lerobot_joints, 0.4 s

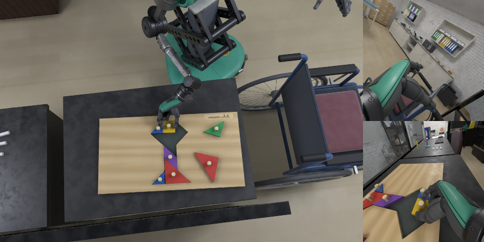R joints -10 15 14 114 -36 -85 134, 370 -523 37, 56 -44 -70, -60 -80 2, 29, tips 15 16 125, 15 76 126, 6 44 72, -10 41 64, -22 40 58. L joints -19 20 25 144 53 -38 61, 446 244 290, 60 -77 -20, -80 -60 -9, 96, tips 15 12 123, 21 -106 124, 4 -106 125, -13 -107 122, -28 -104 102. Torso joints 235. Camera 690 -693 1354, -22 17 -96, 61 79 0
{"right_j1.pos": -10.2, "right_j2.pos": 15.1, "right_j3.pos": 13.9, "right_j4.pos": 114.4, "right_j5.pos": -36.3, "right_j6.pos": -85.5, "right_j7.pos": 134.1, "right_grip.pos": 30, "right_thumb_x.pos": 15.2, "right_thumb_y.pos": 15.9, "right_thumb_z.pos": 124.6, "right_index_x.pos": 15.0, "right_index_y.pos": 76.2, "right_index_z.pos": 125.9, "right_middle_x.pos": 6.2, "right_middle_y.pos": 43.5, "right_middle_z.pos": 72.5, "right_ring_x.pos": -10.2, "right_ring_y.pos": 41.1, "right_ring_z.pos": 64.0, "right_little_x.pos": -21.9, "right_little_y.pos": 40.3, "right_little_z.pos": 57.9, "left_j1.pos": -19.2, "left_j2.pos": 19.7, "left_j3.pos": 25.1, "left_j4.pos": 143.9, "left_j5.pos": 52.9, "left_j6.pos": -38.5, "left_j7.pos": 61.4, "left_grip.pos": 100, "left_thumb_x.pos": 15.0, "left_thumb_y.pos": 12.0, "left_thumb_z.pos": 123.1, "left_index_x.pos": 21.1, "left_index_y.pos": -105.6, "left_index_z.pos": 124.2, "left_middle_x.pos": 4.0, "left_middle_y.pos": -106.2, "left_middle_z.pos": 125.3, "left_ring_x.pos": -12.6, "left_ring_y.pos": -106.9, "left_ring_z.pos": 121.5, "left_little_x.pos": -28.1, "left_little_y.pos": -104.4, "left_little_z.pos": 102.2, "t1.pos": 234.6}

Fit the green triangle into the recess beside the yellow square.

{"right_j1.pos": -9.8, "right_j2.pos": 15.5, "right_j3.pos": 13.6, "right_j4.pos": 116.3, "right_j5.pos": -35.9, "right_j6.pos": -86.9, "right_j7.pos": 132.5, "right_grip.pos": 30, "right_thumb_x.pos": 15.2, "right_thumb_y.pos": 16.1, "right_thumb_z.pos": 124.7, "right_index_x.pos": 15.0, "right_index_y.pos": 76.4, "right_index_z.pos": 125.9, "right_middle_x.pos": 5.7, "right_middle_y.pos": 43.2, "right_middle_z.pos": 73.9, "right_ring_x.pos": -10.2, "right_ring_y.pos": 40.0, "right_ring_z.pos": 65.9, "right_little_x.pos": -21.0, "right_little_y.pos": 39.3, "right_little_z.pos": 59.1, "left_j1.pos": -19.2, "left_j2.pos": 19.7, "left_j3.pos": 25.2, "left_j4.pos": 143.9, "left_j5.pos": 52.9, "left_j6.pos": -38.5, "left_j7.pos": 61.4, "left_grip.pos": 100, "left_thumb_x.pos": 15.0, "left_thumb_y.pos": 11.9, "left_thumb_z.pos": 123.1, "left_index_x.pos": 21.1, "left_index_y.pos": -105.6, "left_index_z.pos": 124.3, "left_middle_x.pos": 4.0, "left_middle_y.pos": -106.2, "left_middle_z.pos": 125.3, "left_ring_x.pos": -12.6, "left_ring_y.pos": -106.9, "left_ring_z.pos": 121.5, "left_little_x.pos": -28.1, "left_little_y.pos": -104.4, "left_little_z.pos": 102.2, "t1.pos": 234.6}
